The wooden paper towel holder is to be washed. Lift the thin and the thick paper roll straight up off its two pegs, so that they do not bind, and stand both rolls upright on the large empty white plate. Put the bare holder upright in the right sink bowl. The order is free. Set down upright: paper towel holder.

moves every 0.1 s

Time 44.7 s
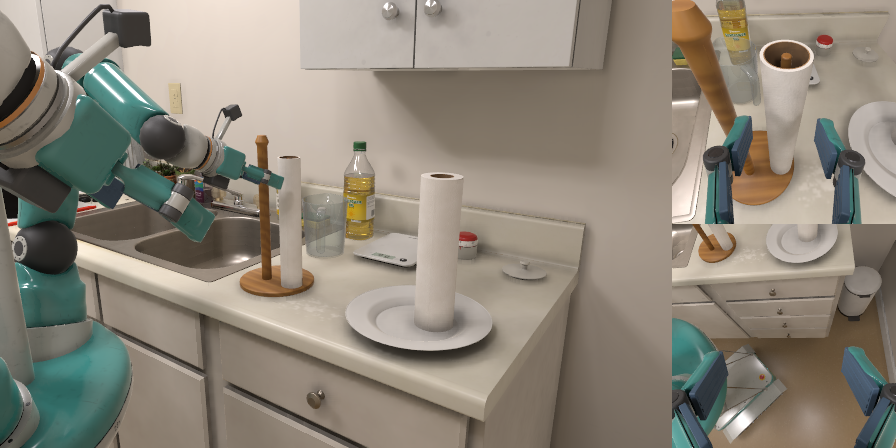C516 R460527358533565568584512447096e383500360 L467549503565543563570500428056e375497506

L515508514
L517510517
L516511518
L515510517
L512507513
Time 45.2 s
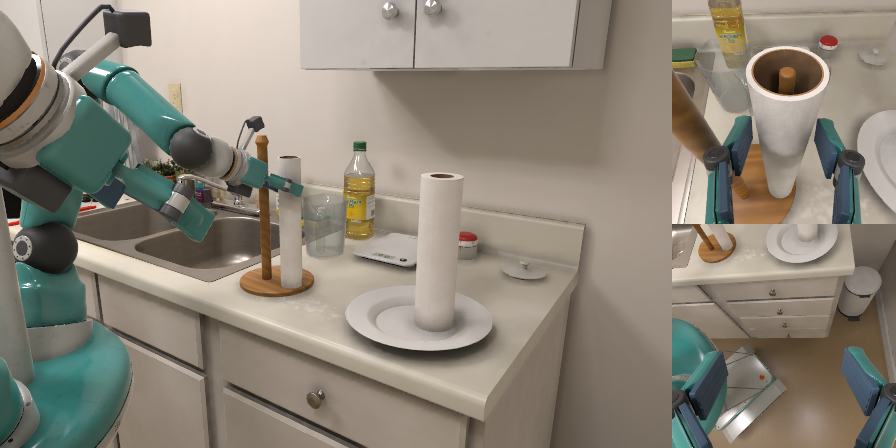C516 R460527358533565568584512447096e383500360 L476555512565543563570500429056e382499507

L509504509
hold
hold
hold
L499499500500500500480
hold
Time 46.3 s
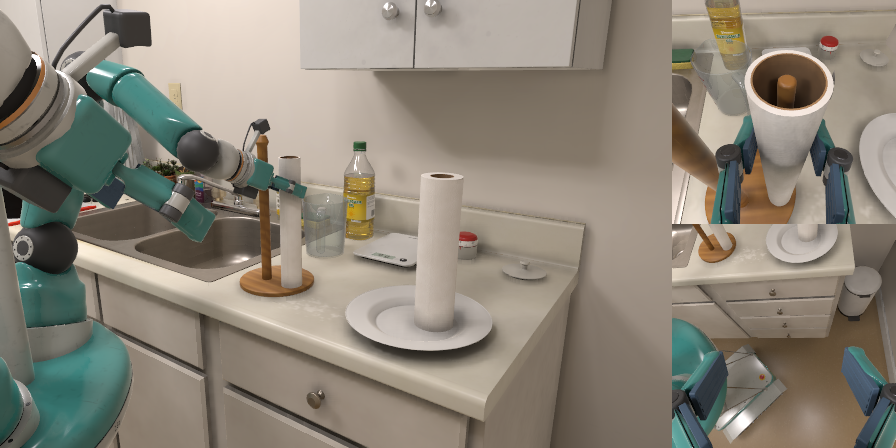C516 R460527358533565568584512447096e383500360 L478556513565543563570500428042e383499507

hold
hold
L500489500500500500495
L500477500
L499464500
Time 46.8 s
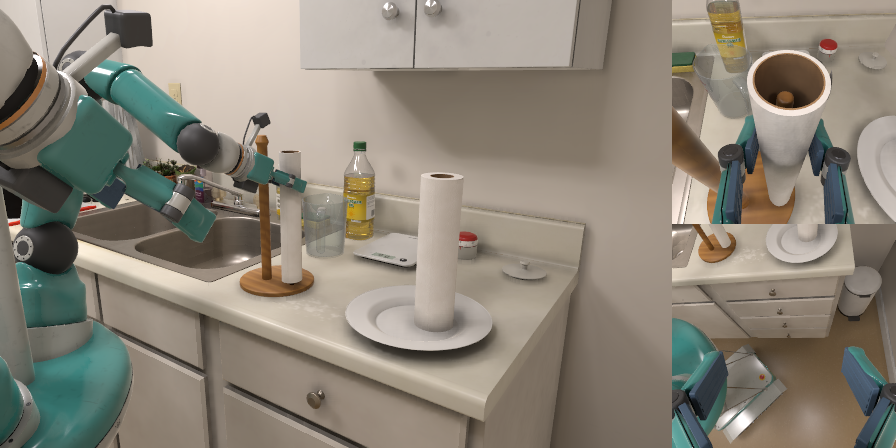C516 R460527358533565568584513447096e383500360 L478551513565543563570500428040e381499507

L499454500
L500448500
L500447500
L500446500
L500446500
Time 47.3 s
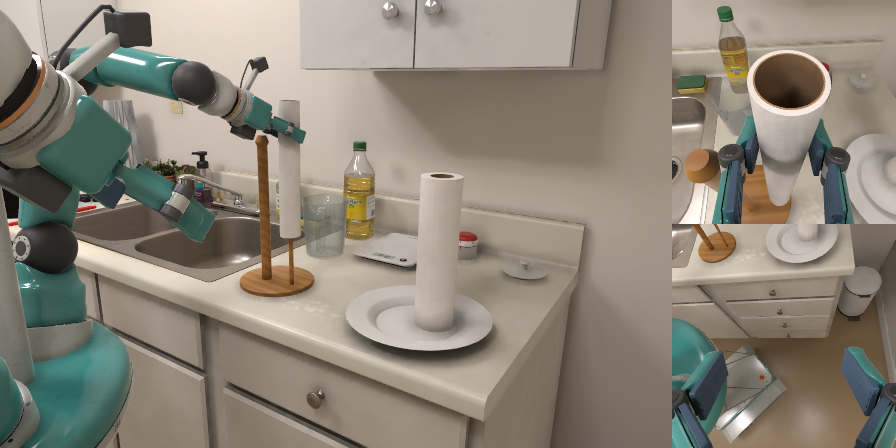C516 R460527358533565568584512447096e383500360 L478524513564543563570500428039e376498508

L500446500
L500447500
L500447500501500499500
L500448500
L500452500
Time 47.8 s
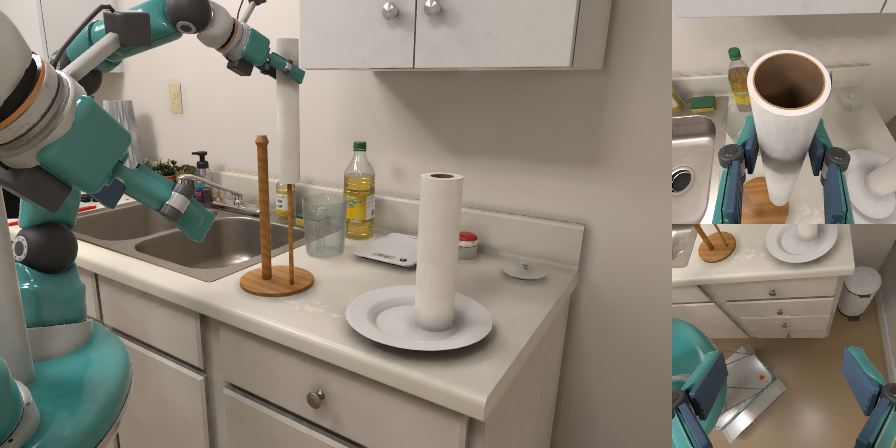C516 R460527358533565568584512447096e383500360 L478496513565543563570500428039e380498503

L500459500
L500470500
L500480500
L500489500
hold
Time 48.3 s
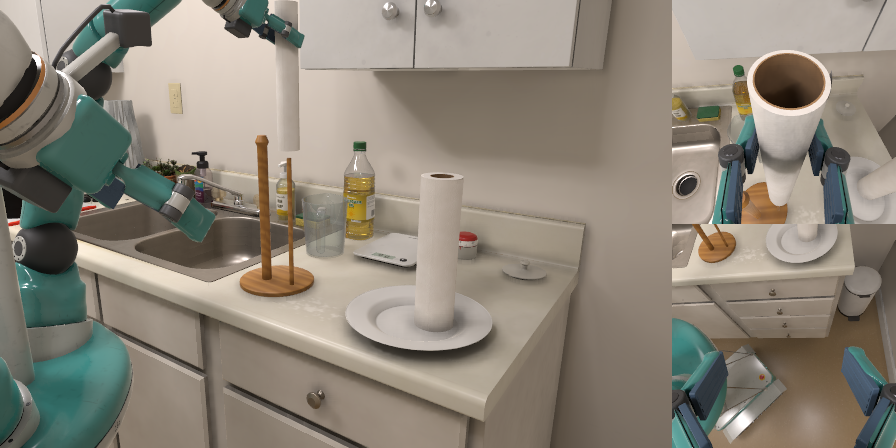C516 R460527358533565568584512447096e383500360 L478482513565542563570500428039e386498498

hold
hold
L507499494500501500500
L516499486500504500500
L526502476500506500500
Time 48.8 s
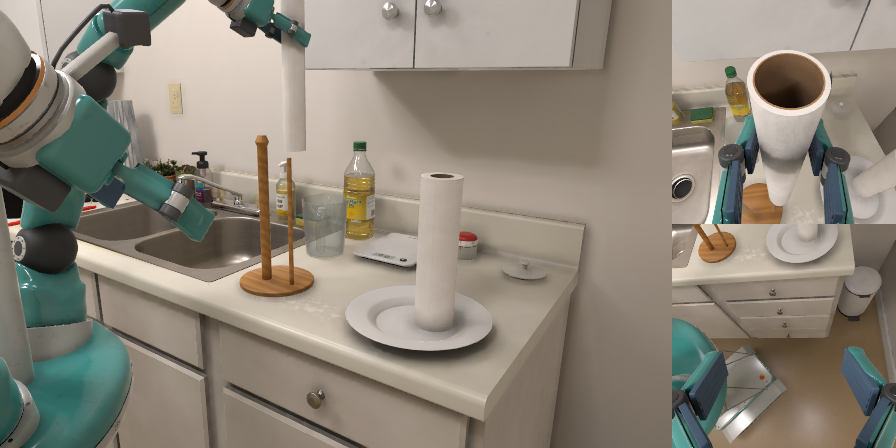C516 R460527358533565568584512447096e383500360 L483482509567542561567500426039e389499496

L532504470500508500500
L536508467500510500500
L537513466500511499500
L536518468500512499500
L534522469500513500500
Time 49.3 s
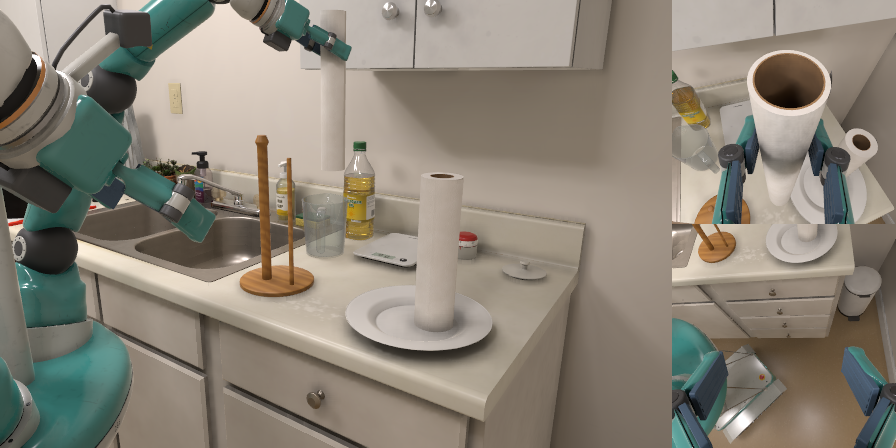C516 R460527358533565568584512447096e383500360 L502490491578542547552500414039e401503487

L531527471500513500500
L528532473500513499500
L525537476500513500500
L523540479500513500500
L521542481499511500500
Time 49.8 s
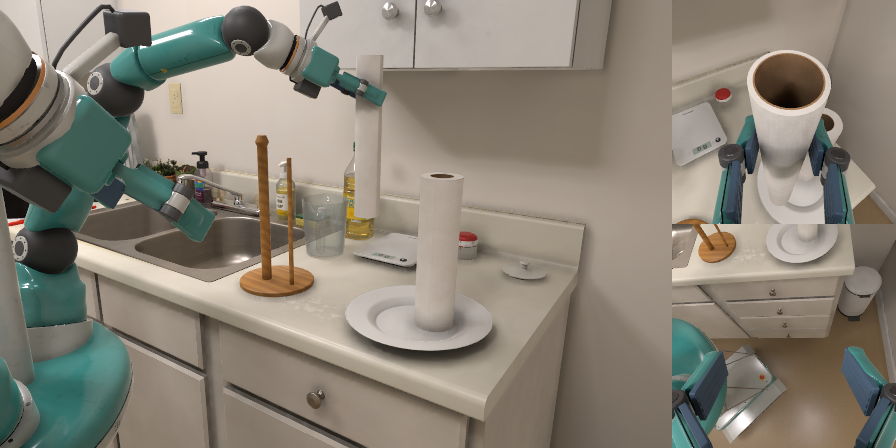C516 R460527358533565568584512447096e383500360 L517510477586542528530501405039e403505488

L519543483499510500500
L518545485500509500500
L517546488500507500500
L515547491500506500500
L513546493500505500500
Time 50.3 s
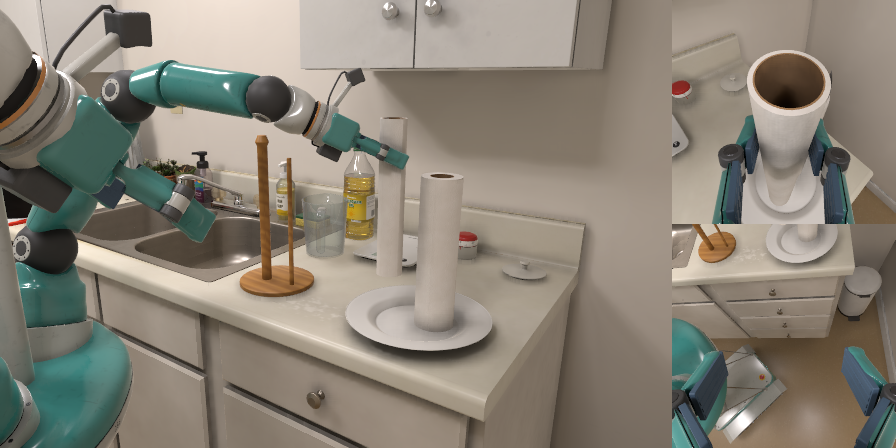C516 R460527358533565568584513447096e383500360 L526535470589542515517500401039e408508490

L510542495
L508535497500501500500
L506526498500501500500
L503517500
L501508500
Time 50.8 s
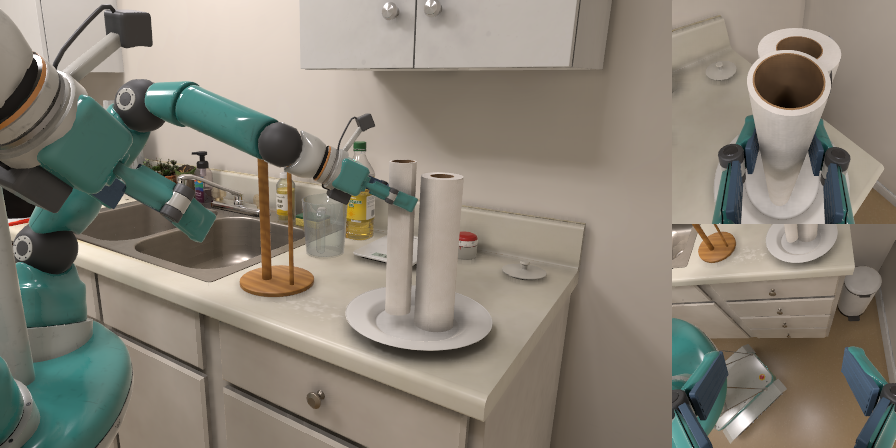C516 R460527358533565568584512447096e383500360 L530551469590542513515500401039e413512490

hold
L499498500
hold
L499499500
L499502500
L500506500
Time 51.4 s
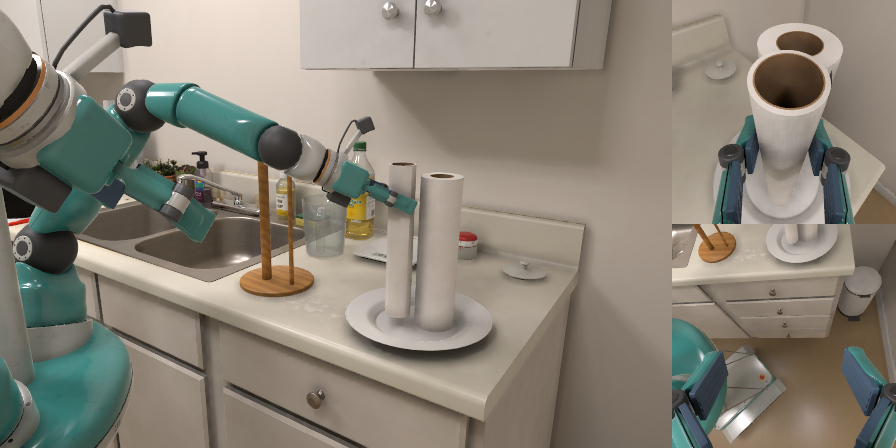C516 R460527358533565568584512447096e383500360 L530552469590542513515500401039e414512490

L500509500
L500509500
L499508500
L499507500
L499504500
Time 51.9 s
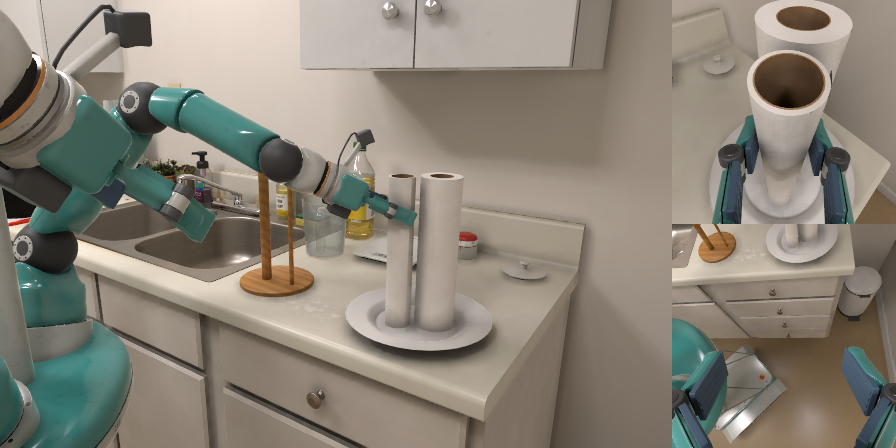C516 R460527358533565568584512447096e383500360 L530557469590542513515500401039e415513490

hold
hold
L500501500500500501526
hold
hold
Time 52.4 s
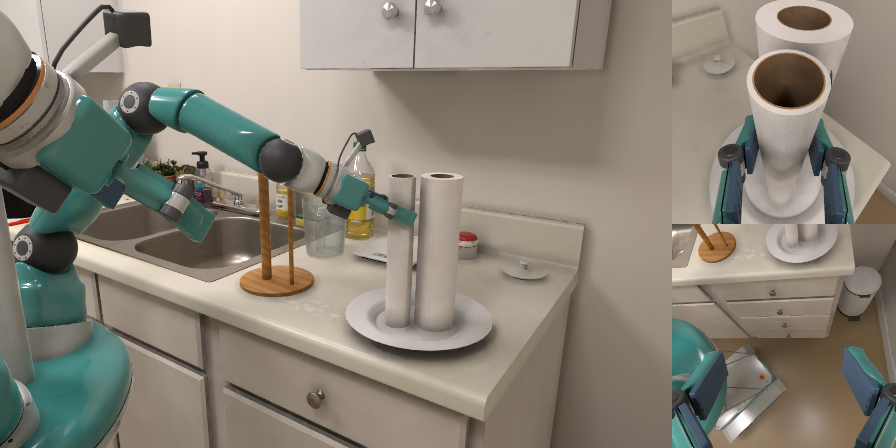C516 R460527358533565568584512447096e383500360 L530557469590542513515500401042e415513490

hold
hold
hold
hold
hold
L491494498
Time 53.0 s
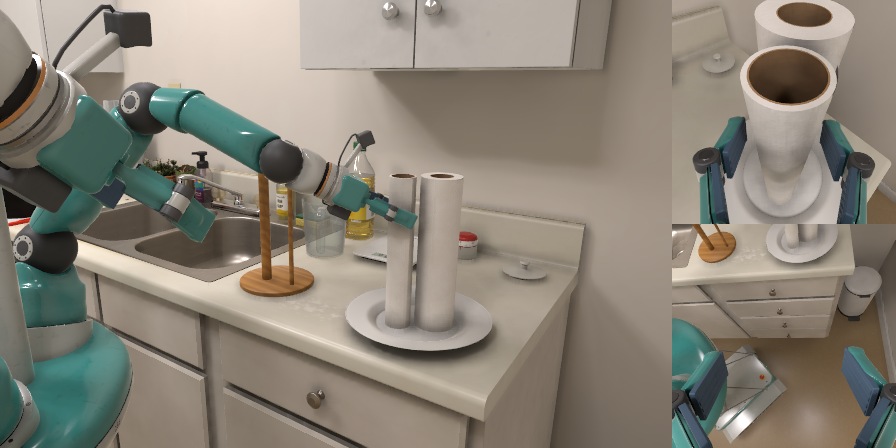C516 R460527358533565568584512447096e383500360 L530558469589543513515500401065e415513490

L481490497
L469484496
L461480497500499501500
L457477503499498503500
L456477510497497506500
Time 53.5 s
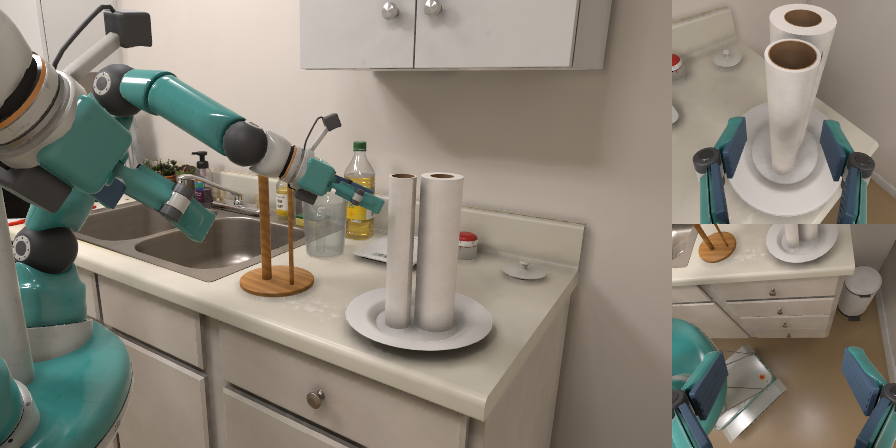C516 R460527358533565568584513447096e383500360 L513549468589544514516500401066e401504494

L458478520497496509500
L461478526496495511497
L463479530496494512500
L463479531496493513500
L463479531495493513500
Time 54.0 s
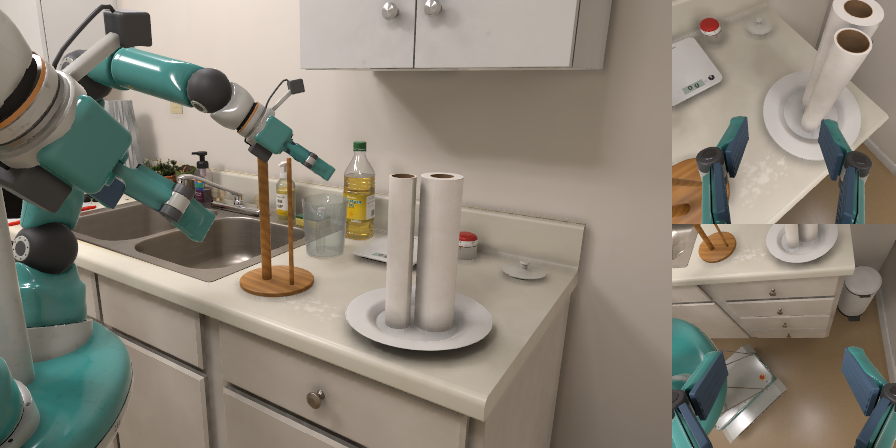C516 R460527358533565568584513447096e383500360 L492538482577561519526497403063e383499504

L463479531495494513500
L463479531496494513500
L463478531496493513500
L463479531495493513500
L463480531495494513497
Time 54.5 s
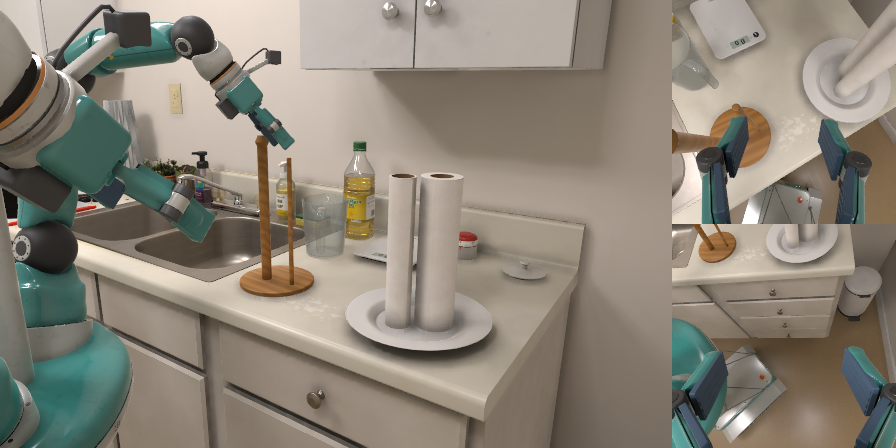C516 R460527358533565568584513447096e383500360 L473527499558578521538497407062e373498510

L464481532496494513500
L466485532496494513500
L473493529496494511500
L481501525497495509500
L491507518499497506500
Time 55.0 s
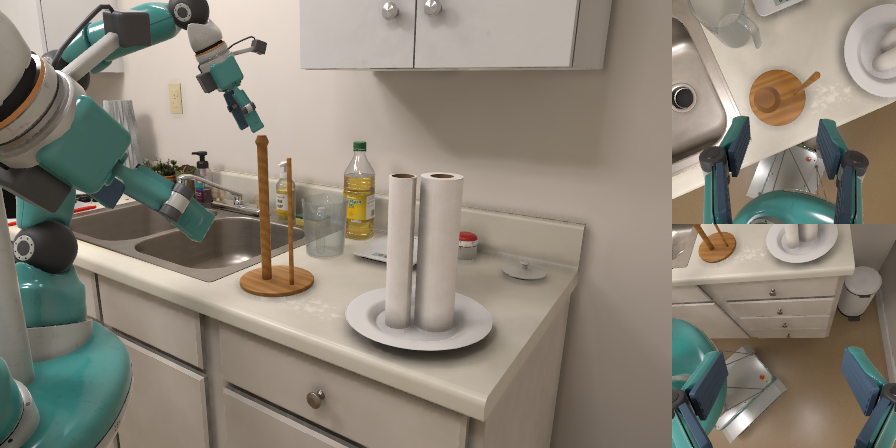C516 R460527358533565568584512447096e383500360 L457522516539590520547499412060e369498513

L498510511500498503500
L501507504
hold
hold
hold
